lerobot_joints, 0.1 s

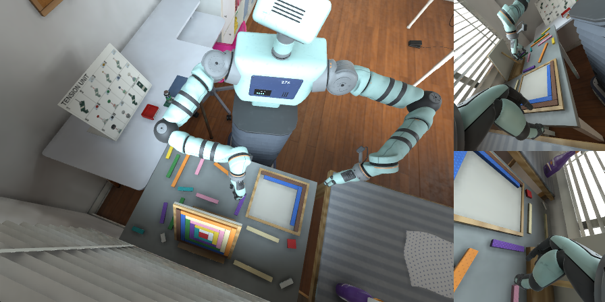R joints 67 47 -66 116 72 -102 77, 475 -110 90, 2 -34 -94, 86 48 -16, 19, tips 13 18 105, 13 61 105, 5 37 62. L joints 26 87 -25 122 118 -60 -16, 397 279 132, 1 0 -100, -42 91 0, 19, tips 12 -17 105, 13 -61 106, 5 -37 62. Torso joints 243. Base. Camera 667 -115 940, -40 -5 -91, -12 99 0
{"right_j1.pos": 67.1, "right_j2.pos": 46.8, "right_j3.pos": -66.1, "right_j4.pos": 116.0, "right_j5.pos": 72.2, "right_j6.pos": -101.7, "right_j7.pos": 76.7, "right_grip.pos": 23, "right_thumb_x.pos": 12.8, "right_thumb_y.pos": 17.9, "right_thumb_z.pos": 104.6, "right_index_x.pos": 13.0, "right_index_y.pos": 61.4, "right_index_z.pos": 105.5, "right_middle_x.pos": 4.8, "right_middle_y.pos": 36.9, "right_middle_z.pos": 61.8, "left_j1.pos": 25.5, "left_j2.pos": 86.9, "left_j3.pos": -25.4, "left_j4.pos": 121.5, "left_j5.pos": 118.0, "left_j6.pos": -59.6, "left_j7.pos": -16.0, "left_grip.pos": 24, "left_thumb_x.pos": 12.4, "left_thumb_y.pos": -17.4, "left_thumb_z.pos": 104.6, "left_index_x.pos": 13.0, "left_index_y.pos": -61.5, "left_index_z.pos": 105.7, "left_middle_x.pos": 5.0, "left_middle_y.pos": -36.9, "left_middle_z.pos": 62.1, "t1.pos": 242.9, "forward.pos": 0.0, "left.pos": 0.0, "turn_left.pos": 0.0}

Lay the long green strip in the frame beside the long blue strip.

{"right_j1.pos": 60.6, "right_j2.pos": 58.3, "right_j3.pos": -61.2, "right_j4.pos": 115.5, "right_j5.pos": 67.2, "right_j6.pos": -80.1, "right_j7.pos": 48.4, "right_grip.pos": 23, "right_thumb_x.pos": 12.9, "right_thumb_y.pos": 18.1, "right_thumb_z.pos": 104.6, "right_index_x.pos": 12.9, "right_index_y.pos": 60.7, "right_index_z.pos": 105.4, "right_middle_x.pos": 4.7, "right_middle_y.pos": 37.0, "right_middle_z.pos": 62.0, "left_j1.pos": 25.5, "left_j2.pos": 86.9, "left_j3.pos": -25.5, "left_j4.pos": 121.5, "left_j5.pos": 117.9, "left_j6.pos": -59.7, "left_j7.pos": -15.9, "left_grip.pos": 24, "left_thumb_x.pos": 12.5, "left_thumb_y.pos": -17.3, "left_thumb_z.pos": 104.6, "left_index_x.pos": 13.0, "left_index_y.pos": -61.4, "left_index_z.pos": 105.6, "left_middle_x.pos": 5.0, "left_middle_y.pos": -37.1, "left_middle_z.pos": 61.9, "t1.pos": 243.0, "forward.pos": 0.0, "left.pos": 0.0, "turn_left.pos": 0.0}
